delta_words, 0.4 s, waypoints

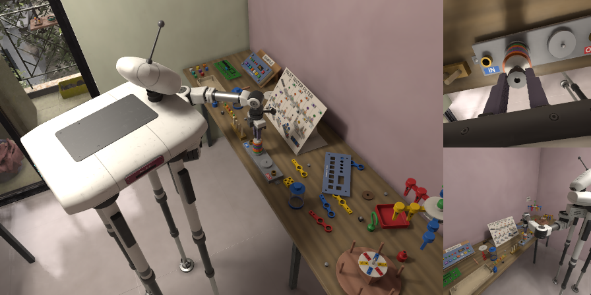R 68 1181 1271, 0 100 1, 39 1 -92, 25. Base. Camera 1334, -7 70 71, 100 10 0

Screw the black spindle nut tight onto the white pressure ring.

R down 3 tipaway 0 close 10 B500500500
